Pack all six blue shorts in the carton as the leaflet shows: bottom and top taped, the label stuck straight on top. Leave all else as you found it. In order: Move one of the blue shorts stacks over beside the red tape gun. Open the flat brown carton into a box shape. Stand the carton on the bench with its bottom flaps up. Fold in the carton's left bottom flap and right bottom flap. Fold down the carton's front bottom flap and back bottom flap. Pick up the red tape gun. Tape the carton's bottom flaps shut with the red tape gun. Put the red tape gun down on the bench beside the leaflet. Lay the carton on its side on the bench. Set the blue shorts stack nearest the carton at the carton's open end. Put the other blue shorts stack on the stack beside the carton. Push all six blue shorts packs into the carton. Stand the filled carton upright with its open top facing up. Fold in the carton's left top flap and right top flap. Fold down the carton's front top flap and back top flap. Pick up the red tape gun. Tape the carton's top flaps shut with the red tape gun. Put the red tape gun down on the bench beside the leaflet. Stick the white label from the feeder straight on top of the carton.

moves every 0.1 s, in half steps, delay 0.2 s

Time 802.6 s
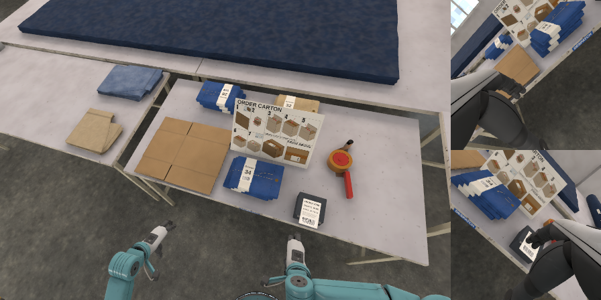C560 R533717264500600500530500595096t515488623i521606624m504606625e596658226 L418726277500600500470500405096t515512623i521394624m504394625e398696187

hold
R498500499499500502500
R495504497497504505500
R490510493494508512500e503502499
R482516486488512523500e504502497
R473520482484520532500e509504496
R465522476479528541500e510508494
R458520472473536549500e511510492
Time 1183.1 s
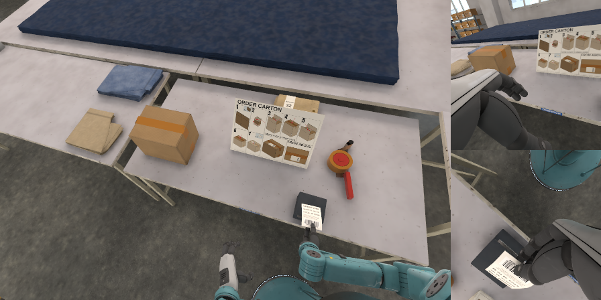C560 R559732288531535589489594467000t515540624i522551624m504551625e613695245 L493701259542586528545507411080t516498624i521405625m504402625e448679162

R500500500 Lt500493500i500506500m500506500
Lt500494500i500506500m500505500
Lt500494500i500506500m500505500 B501500499
Li500506500m500505500 B505502498
Lt500496500i500506500m500505500 B511506495
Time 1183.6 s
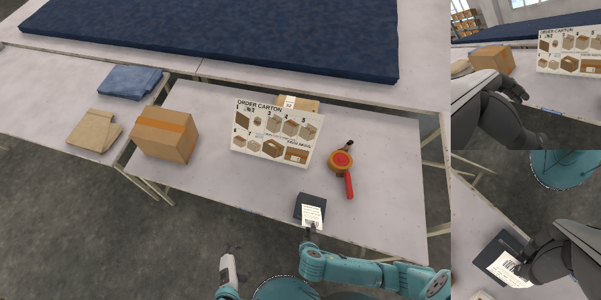C560 R560732289531534589489594468000t515540624i522551624m504551625e613695245 L493701259542586528545507411061t516489624i521415625m504410625e447679162

Lt500497500i500505500m500505500 B517509493
R497500501t502515494m501495498 Lt500497500i500505500m500505500 B522511490
Lt500497500i500505500m500505500 B527513488
Lt500497500i500505500m500505500 B532516486
Lt499497500i500505500m500505500 B537519484
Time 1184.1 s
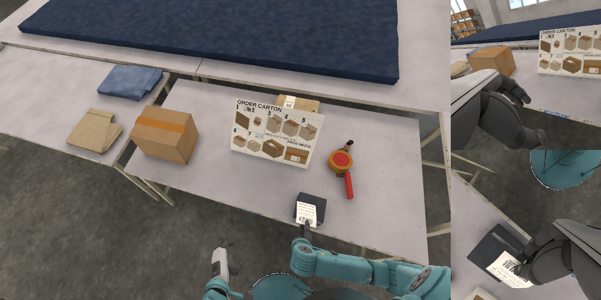C560 R553732292533534588488594468000t515540624i522551624m504551625e607695247 L486701264543586527543507410049t516484624i521422625m504417625e440679167

Lt499497500i500504500m500505500 B541521481
Lt500497500i500504500m500505500 B545522479
Lt500497500i500504500m500505500 B549524478
Lt500497500i500504500m500504500 B552525477
Lt500497500i500504500m500504500 B555527476
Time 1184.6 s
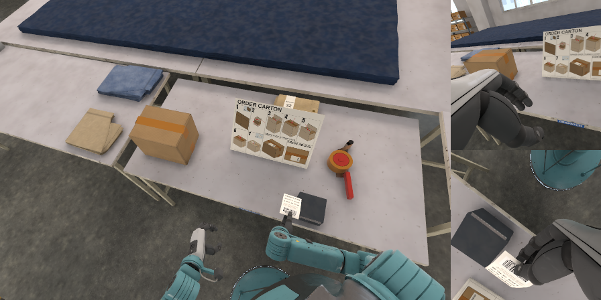C560 R538732301540534585485594469000t515540624i522551624m504551625e589695252 L469701278544586523536507407038t515480624i521429625m504425625e416679184

Lt500497500i500504500m500504500 B557528474
Lt500497500i500504500m500504500 B560529473
Lt500497500i500504500m500504500 B562530473
Lt500496500i500504500m500504500 B563531472
Li500505500m500504500 B563531471
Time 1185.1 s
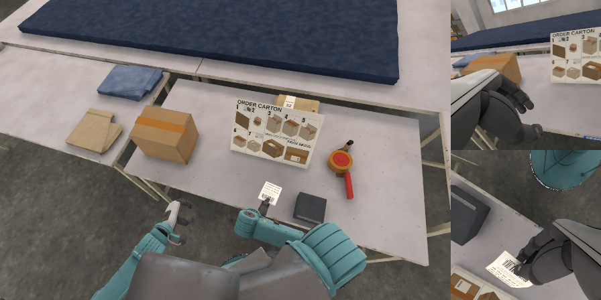C560 R516732317548534581482594471000t515540624i522551624m504551625e563695262 L445701301547586519527507404027t515476624i521436625m504431625e385679211

Lt500496500i500505500m500504500 B564531471
Lt500496500i500505500m500504500 B564531472
Lt500496500i500505500m500504500 B563530472
Lt500496500i500505500m500504500 B562530472
Lt500496500i500505500m500505500 B560529473
